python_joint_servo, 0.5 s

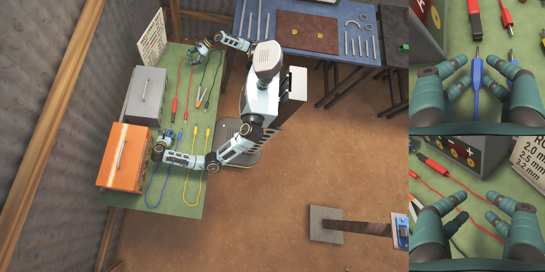R joints -10 43 20 133 73 -73 71, 458 -253 948, 61 52 -60, 65 -76 0, 26, tips 19 -21 131, 19 21 131, -19 21 131, -19 -21 131. L joints 37 34 -18 69 89 -97 6, 525 215 842, -5 -77 -64, -100 7 0, 26, tips 19 21 131, 19 -21 131, -19 -16 131, -19 16 130. Torso joints 638. Base. Camera 306 642 2204, 0 -31 -95, -99 -14 5
right.servo_j([-0.171, 0.743, 0.356, 2.313, 1.266, -1.268, 1.241])
right.gripper.move(0.026)
right.move_thumb(0.019, -0.021, 0.131)
right.move_index(0.019, 0.021, 0.131)
right.move_middle(-0.019, 0.021, 0.131)
right.move_ring(-0.019, -0.021, 0.131)
left.servo_j([0.640, 0.593, -0.321, 1.208, 1.562, -1.689, 0.104])
left.gripper.move(0.026)
left.move_thumb(0.019, 0.021, 0.131)
left.move_index(0.019, -0.021, 0.131)
left.move_middle(-0.019, -0.016, 0.131)
left.move_ring(-0.019, 0.016, 0.130)
torso.move(0.638)
base.move(0.000, 0.000, 0.000)

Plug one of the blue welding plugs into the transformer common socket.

right.servo_j([-0.170, 0.744, 0.354, 2.312, 1.265, -1.267, 1.241])
right.move_thumb(0.019, -0.022, 0.131)
left.servo_j([0.384, 0.815, -0.061, 1.564, 1.619, -1.565, 0.456])
left.move_index(0.019, -0.022, 0.131)
left.move_middle(-0.019, 0.007, 0.120)
left.move_ring(-0.019, -0.007, 0.120)
